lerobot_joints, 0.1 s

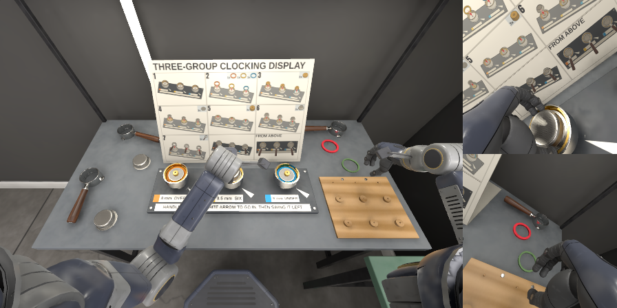R joints 93 56 -79 97 52 -66 7, 454 -461 121, -1 0 -100, 98 -17 -1, 26, tips 15 26 125, 24 68 126, 6 67 126, -10 40 66, -21 39 60. L joints -24 19 -14 97 -17 -85 34, 472 1 75, 0 0 -100, -100 0 0, 58, tips 16 -9 124, 24 -82 125, 6 -82 126, -10 -43 56, -22 -42 51. Torso joints 664. Base. Head 0 53. Camera 107 -2 658, 60 0 -80, 0 -100 0
{"right_j1.pos": 92.7, "right_j2.pos": 55.6, "right_j3.pos": -79.2, "right_j4.pos": 96.8, "right_j5.pos": 51.5, "right_j6.pos": -66.3, "right_j7.pos": 7.2, "right_grip.pos": 27, "right_thumb_x.pos": 15.1, "right_thumb_y.pos": 26.4, "right_thumb_z.pos": 124.5, "right_index_x.pos": 24.1, "right_index_y.pos": 67.5, "right_index_z.pos": 125.6, "right_middle_x.pos": 6.2, "right_middle_y.pos": 67.2, "right_middle_z.pos": 125.7, "right_ring_x.pos": -9.8, "right_ring_y.pos": 40.0, "right_ring_z.pos": 66.1, "right_little_x.pos": -21.4, "right_little_y.pos": 39.2, "right_little_z.pos": 59.9, "left_j1.pos": -23.6, "left_j2.pos": 18.8, "left_j3.pos": -13.6, "left_j4.pos": 97.3, "left_j5.pos": -17.0, "left_j6.pos": -85.3, "left_j7.pos": 34.4, "left_grip.pos": 60, "left_thumb_x.pos": 15.6, "left_thumb_y.pos": -9.2, "left_thumb_z.pos": 124.3, "left_index_x.pos": 24.3, "left_index_y.pos": -82.5, "left_index_z.pos": 125.3, "left_middle_x.pos": 6.1, "left_middle_y.pos": -81.7, "left_middle_z.pos": 125.6, "left_ring_x.pos": -10.0, "left_ring_y.pos": -43.0, "left_ring_z.pos": 55.6, "left_little_x.pos": -21.9, "left_little_y.pos": -42.3, "left_little_z.pos": 50.7, "t1.pos": 663.6, "forward.pos": 0.0, "left.pos": 0.0, "turn_left.pos": 0.0, "pan.pos": 0.0, "tilt.pos": 53.0}

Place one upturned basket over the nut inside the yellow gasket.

{"right_j1.pos": 92.7, "right_j2.pos": 55.6, "right_j3.pos": -79.2, "right_j4.pos": 96.7, "right_j5.pos": 51.5, "right_j6.pos": -66.3, "right_j7.pos": 7.2, "right_grip.pos": 28, "right_thumb_x.pos": 15.8, "right_thumb_y.pos": 26.6, "right_thumb_z.pos": 124.7, "right_index_x.pos": 24.1, "right_index_y.pos": 67.6, "right_index_z.pos": 125.6, "right_middle_x.pos": 6.3, "right_middle_y.pos": 67.4, "right_middle_z.pos": 125.8, "right_ring_x.pos": -9.8, "right_ring_y.pos": 40.5, "right_ring_z.pos": 65.3, "right_little_x.pos": -21.2, "right_little_y.pos": 39.3, "right_little_z.pos": 59.5, "left_j1.pos": -23.6, "left_j2.pos": 18.9, "left_j3.pos": -13.6, "left_j4.pos": 97.4, "left_j5.pos": -17.0, "left_j6.pos": -85.6, "left_j7.pos": 34.3, "left_grip.pos": 67, "left_thumb_x.pos": 15.6, "left_thumb_y.pos": -5.2, "left_thumb_z.pos": 124.3, "left_index_x.pos": 24.3, "left_index_y.pos": -85.7, "left_index_z.pos": 125.3, "left_middle_x.pos": 6.1, "left_middle_y.pos": -84.9, "left_middle_z.pos": 125.6, "left_ring_x.pos": -10.1, "left_ring_y.pos": -43.2, "left_ring_z.pos": 55.5, "left_little_x.pos": -21.5, "left_little_y.pos": -42.3, "left_little_z.pos": 50.6, "t1.pos": 663.6, "forward.pos": -0.1, "left.pos": -0.1, "turn_left.pos": 0.0, "pan.pos": 0.0, "tilt.pos": 53.0}
